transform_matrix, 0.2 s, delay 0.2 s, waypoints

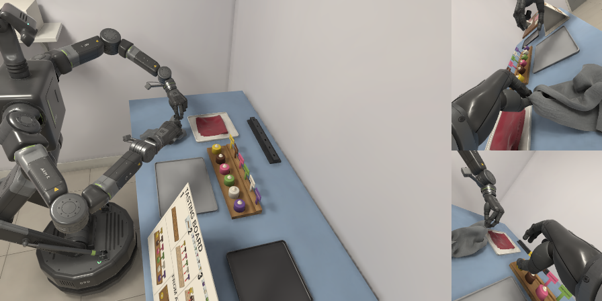R 522 -116 1002, 46 50 -73, 50 54 68, 46, tips 15 17 124, 24 77 125, 6 78 125, -10 40 66, -21 39 59. L 571 116 925, 14 -26 -95, -30 91 -30, 0, tips 14 -40 125, 24 -48 125, 6 -49 125, -10 -43 56, -22 -42 51. Base. Camera 428 -1091 1770, 24 72 -66, 96 -26 7
right matrix: -0.736 0.497 0.459 0.522 0.677 0.539 0.502 -0.116 0.002 0.680 -0.733 1.002; gripper: 0.046; thumb: 0.015 0.017 0.124; index: 0.024 0.077 0.125; middle: 0.006 0.078 0.125; ring: -0.010 0.040 0.066; little: -0.021 0.039 0.059
left matrix: -0.945 -0.296 0.140 0.571 -0.323 0.909 -0.265 0.116 -0.049 -0.295 -0.954 0.925; gripper: 0.000; thumb: 0.014 -0.040 0.125; index: 0.024 -0.048 0.125; middle: 0.006 -0.049 0.125; ring: -0.010 -0.043 0.056; little: -0.022 -0.042 0.051
base: 0.000 0.000 0.000

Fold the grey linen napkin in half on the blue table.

right matrix: -0.732 0.502 0.460 0.522 0.681 0.539 0.495 -0.115 0.001 0.676 -0.737 1.002; ring: -0.010 0.040 0.065
left matrix: -0.889 -0.367 0.274 0.560 -0.455 0.776 -0.437 0.114 -0.052 -0.513 -0.857 0.966; thumb: 0.020 -0.078 0.105; index: 0.017 -0.030 0.116; middle: 0.004 -0.032 0.115; little: -0.021 -0.041 0.051
